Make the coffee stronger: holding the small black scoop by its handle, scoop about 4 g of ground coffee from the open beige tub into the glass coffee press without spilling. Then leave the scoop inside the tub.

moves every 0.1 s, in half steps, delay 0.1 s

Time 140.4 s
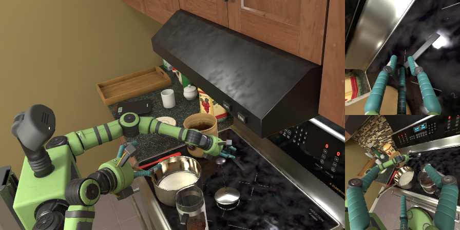C531 R461648432551533579585496447102e419676337 L538739540571566525507528404031e431687539

L555510441511526494500
L539512428506524496500
L528512418503520497500
L519512412499518497500
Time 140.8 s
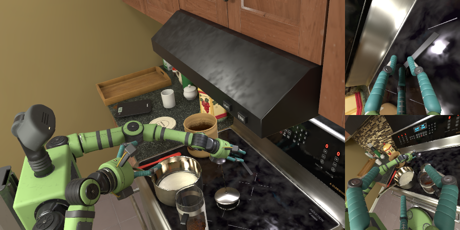C531 R461648432551533580585496447102e419676337 L545739530576562518495533406031e434690530

L512512409496516498500
L508510409496514500500
L505510410493512501500
L503508414493512501500
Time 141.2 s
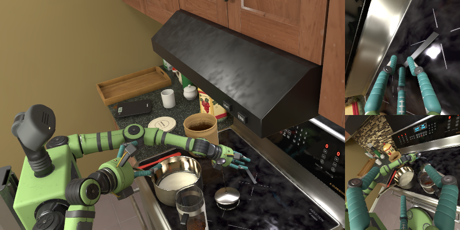C531 R461648432551533580585496447102e419676337 L547739517578561511489531406031e435690525

L500504426495514502500
L497496442497518503500
L492486464500520504500
L483474488504526506500
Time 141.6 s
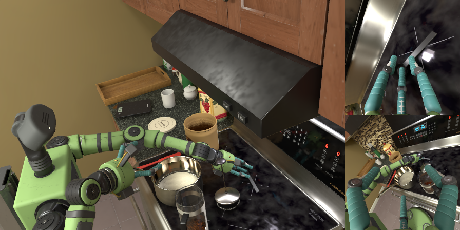C531 R461648432551533580585496447102e419676337 L546739508578562504482529406032e435690523

L470466509506530505503
L455470522508536508500
L443478529509540509500e468468595
L435488532510544511500
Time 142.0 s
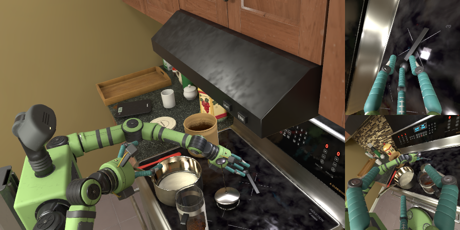C531 R461648432551533580585496447102e419676337 L542734509576565494466532412035e433687532

L432494535512544512500
L433504533510542511500
L440508532509538509500
L452518525508530508500
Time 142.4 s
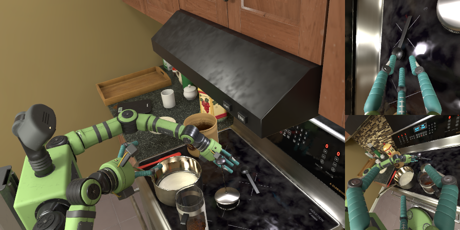C531 R461648432551533580585496447102e418676336 L530734515568570480442534426035e426683549

L466524518506522507500
L481526509
L491522505
hold
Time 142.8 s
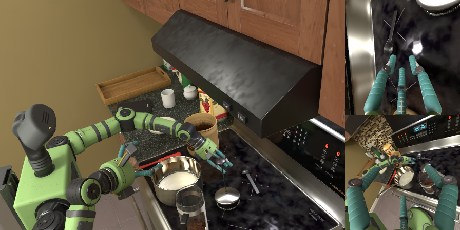C531 R461648432551533580585497447102e419676336 L525738517564573475434534433035e423685552

L499506502
hold
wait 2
L504498500498496499497
L511492496494488499500
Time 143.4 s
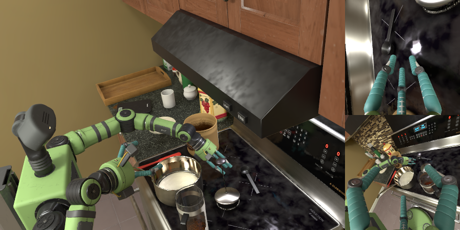C531 R461648432551533580585496447102e419676336 L525738517564573475434534433035e423686552

L523482493487476499500
L534474489481464498500
L549470484475454498500
L557472480471446496500
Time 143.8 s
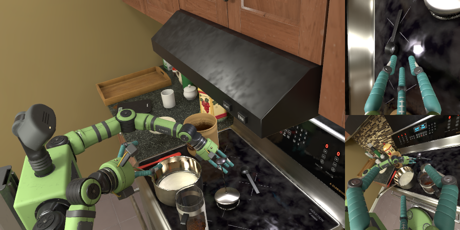C531 R461648432551533580585496447102e419676336 L529736516567571479445529422032e425684549

L567478477468440492500
L570486474469438491500
L570494476473442488500
L563506478476450489500
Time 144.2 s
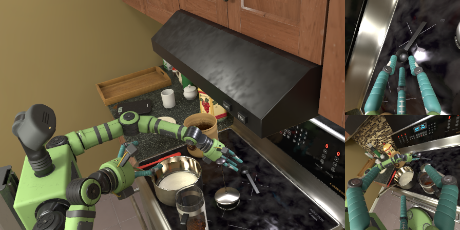C531 R461648432551533579585496447102e419676336 L538732513574567489470518406032e430684541

L546518485484464491500
L532528492490476493500
L518530504495486496500
L507526514496490498500
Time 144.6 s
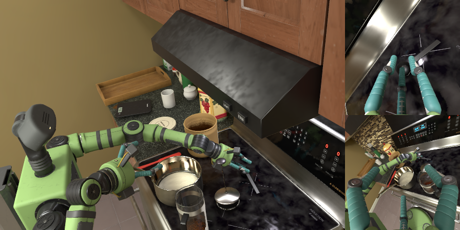C531 R461648432551533579585496447102e419676336 L547734510578562499493508401032e435688527

L499516528498492499500
L490508542499492502500
L484502556499488502500
L480498565501486503500
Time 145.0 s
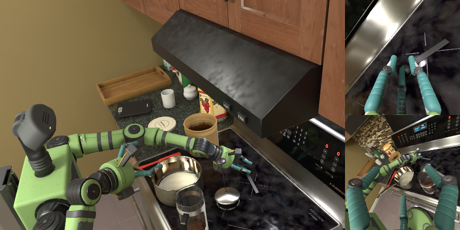C531 R461648432551533580585496447102e419676336 L547738514579562503498507400032e435690526

L477500575501482503500
L476498579501482503500
L475498576498482504500
L478496569498484504500
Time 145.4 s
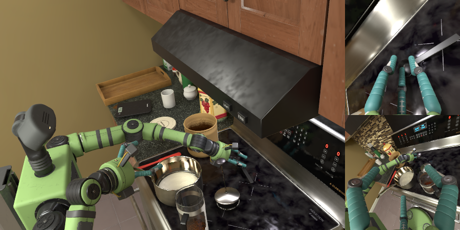C531 R461648432551533580585496447102e418676336 L544737525577563510507507400032e433688534

L482492551498488504500
L488484532501492503500e492482518
L496476505504502502500e496476509
L504472482505510498500
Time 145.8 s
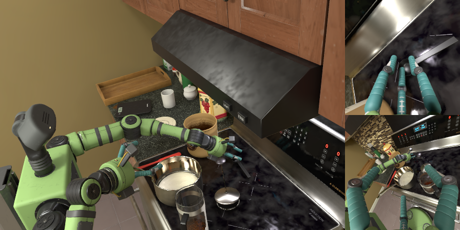C531 R461648432551533580585496447102e418676336 L541736534575564515514507401032e430686540

L512476459508522497500
L518480445509530495500
L526492433512538492500
L529500425513542490500
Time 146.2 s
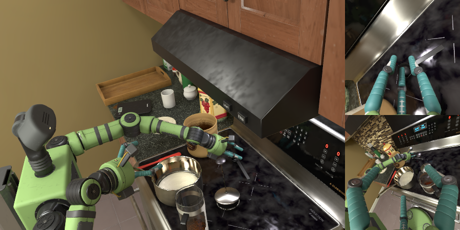C531 R461648432551533580585496447102e419676337 L542732530577563510505510401032e431684539

L530510423513544490500
L527514429511540490500
L521522444510534491500
L517526457508526492500
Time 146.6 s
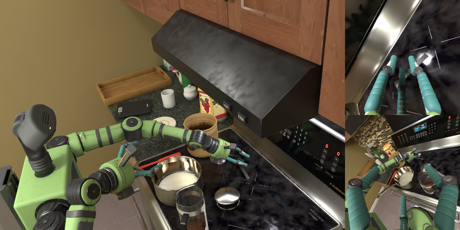C531 R461648432551533580585496447102e419676337 L547733516581558494480518404032e433688533

L510526474
L506522487
L502514495
L501508498500502500500
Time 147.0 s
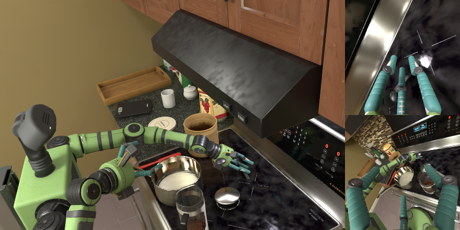C531 R461648432551533580585496447102e419676337 L548737512582556489473521406032e434692529

L500502500
hold
hold
hold
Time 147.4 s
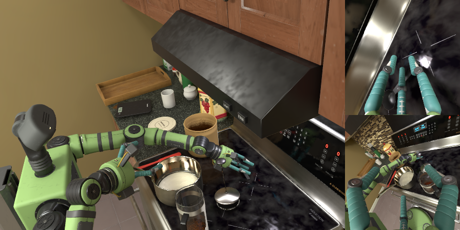C531 R461648432551533580585496447102e419676337 L548738512582556488472521406032e434693529

L501502498
L504504495
L506510492
L507512490501500498500
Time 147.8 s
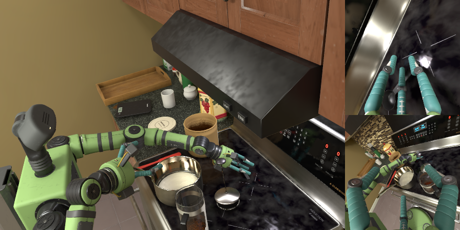C531 R461648432551533580585496447102e419676337 L549738512582556488472521406032e434693528

L507514490
L505514494
L502510496
L497504497501500503500
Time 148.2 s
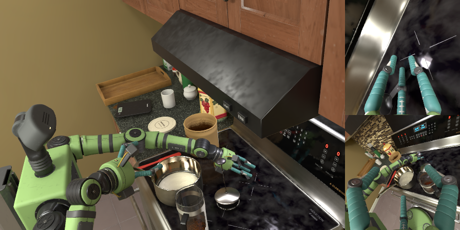C531 R461648432551533580585496447102e419676337 L550740510582556488472522407032e435695524

L491500496501500507500
L481500494501500512500
L467500490504502521500
L455500489504504530500
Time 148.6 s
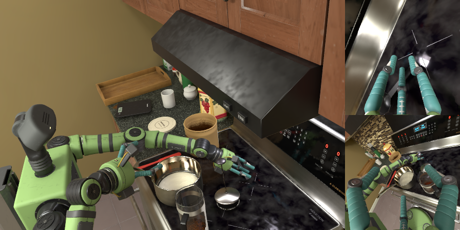C531 R461648432551533580585496447102e419676337 L547741509579560489471521407032e434693527

L442502492505504537500
L435502498506506540500
L430502504506506540500
L429502512509508539500
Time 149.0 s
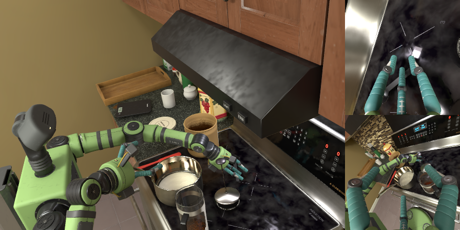C531 R461648432551533580585496447102e419676337 L538741508565576489464517408032e434688531

L432502520509508535500
L436504531509508530500
L442504538507506523500
L447504546505502518500
